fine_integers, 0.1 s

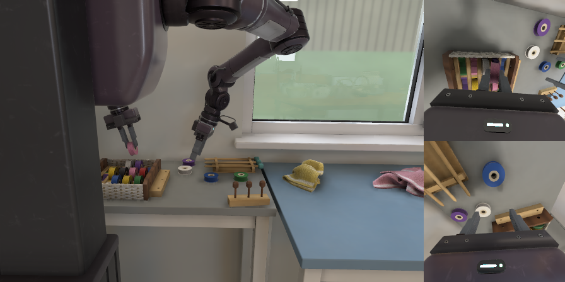R 523 -175 89, -2 35 -94, -98 19 9, 68. L 536 56 117, 0 -27 -96, -1 -96 27, 18. Camera -468 -228 411, 96 0 -27, 0 -100 1
52261,-17490,8852,-18307,22542,4201,6771,53642,5585,11727,28705,-155,-1,1752

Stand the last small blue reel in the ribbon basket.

51174,-20026,7403,-19860,22543,2618,6771,52890,7310,11680,29897,-163,0,50
